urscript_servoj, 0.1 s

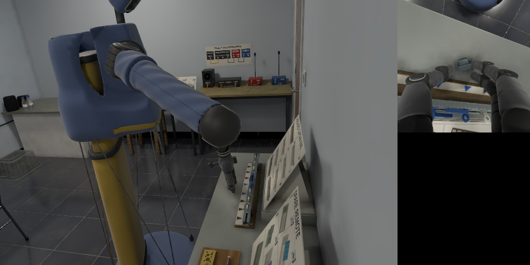R joints 65 57 -105 130 -60 -40 70, 474 -245 26, 16 8 -98, 10 99 9, 36, tips 0 -32 177, 15 26 178, -15 27 178. Torso joints 837. Base. Camera 273 -1456 798, 5 93 -37, 99 -9 -10
servoj([1.1361, 0.9864, -1.8291, 2.2637, -1.0551, -0.6915, 1.2200])
rq_move(194)
set_thumb([0.000, -0.032, 0.177])
set_index([0.015, 0.026, 0.178])
set_middle([-0.015, 0.027, 0.178])
set_torso([0.837])
set_base([0.000, 0.000, 0.0000])

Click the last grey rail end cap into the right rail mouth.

servoj([1.1251, 0.9941, -1.8267, 2.2581, -1.0250, -0.6889, 1.1918])
rq_move(226)
set_thumb([0.000, -0.027, 0.177])
set_index([0.015, 0.021, 0.178])
set_middle([-0.015, 0.023, 0.178])
set_base([0.000, 0.000, 0.0002])
